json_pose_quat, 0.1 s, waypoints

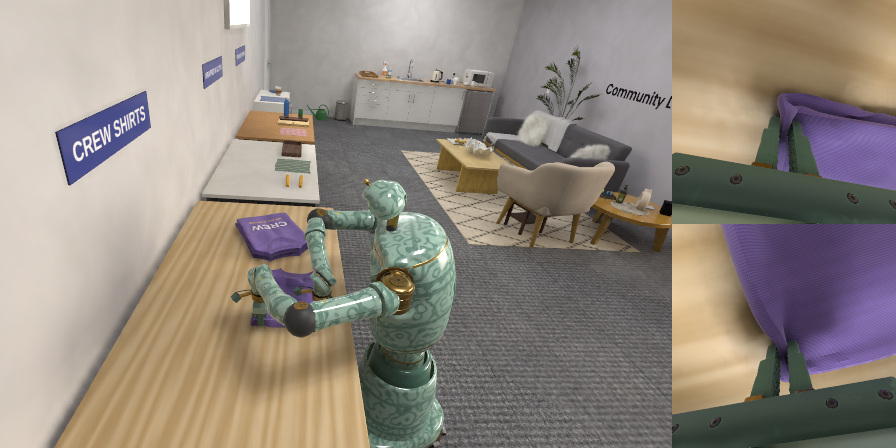R 355 126 801, 1 -10 -100, 16 -98 10, 11. L 561 161 800, 2 -10 -99, 16 -98 10, 12. Base. Camera 286 1211 1781, 4 -89 -46, -99 -9 9
{"right": {"position": [0.355, 0.126, 0.801], "rotation": [0.050, 0.996, 0.080, -0.001], "gripper": 0.011}, "left": {"position": [0.561, 0.161, 0.800], "rotation": [0.050, 0.995, 0.081, 0.005], "gripper": 0.012}, "base": [0.000, 0.000, 0.000]}

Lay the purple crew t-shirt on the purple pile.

{"right": {"position": [0.356, 0.120, 0.800], "rotation": [0.054, 0.995, 0.079, 0.000], "gripper": 0.005}, "left": {"position": [0.562, 0.156, 0.798], "rotation": [0.047, 0.995, 0.083, 0.001], "gripper": 0.006}}
